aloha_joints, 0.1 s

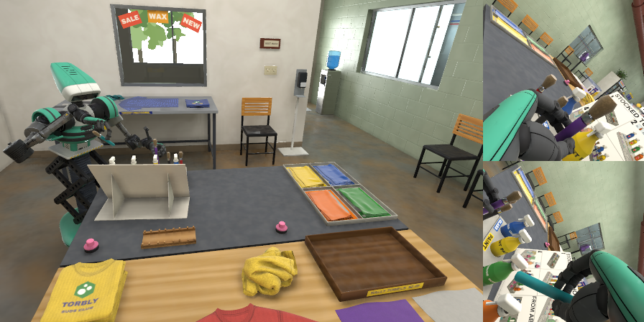R joints 76 61 -37 128 43 -81 18, 555 -238 287, 54 -32 -78, 81 43 39, 11, tips 15 34 124, 23 61 125, 6 60 125, -10 42 56, -22 42 51. L joints 43 12 -30 92 12 -27 99, 691 -15 150, 45 -89 -9, -89 -45 -3, 10, tips 15 -35 124, 23 -60 125, 6 -61 125, -10 -43 56, -22 -41 51. Torso joints 185. Base. Camera 1743 -1217 806, -35 84 -41, 91 40 4
[0.745, 0.207, -0.516, 1.611, 0.211, -0.473, 1.720, 0.11, 0.015, -0.035, 0.124, 0.023, -0.060, 0.125, 0.006, -0.061, 0.125, -0.010, -0.043, 0.056, -0.022, -0.041, 0.051, 1.327, 1.072, -0.641, 2.229, 0.757, -1.415, 0.313, 0.11, 0.015, 0.034, 0.124, 0.023, 0.061, 0.125, 0.006, 0.060, 0.125, -0.010, 0.042, 0.056, -0.022, 0.042, 0.051, 0.185, 0.000, 0.000, 0.000]

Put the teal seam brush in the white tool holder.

[0.753, 0.152, -0.510, 1.559, 0.171, -0.455, 1.721, 0.00, 0.017, -0.046, 0.121, 0.023, -0.054, 0.123, 0.006, -0.056, 0.123, -0.010, -0.043, 0.056, -0.021, -0.041, 0.051, 1.327, 1.072, -0.641, 2.230, 0.758, -1.415, 0.313, 0.00, 0.017, 0.045, 0.120, 0.023, 0.055, 0.123, 0.006, 0.055, 0.123, -0.011, 0.042, 0.057, -0.021, 0.041, 0.052, 0.185, 0.000, 0.000, -0.001]
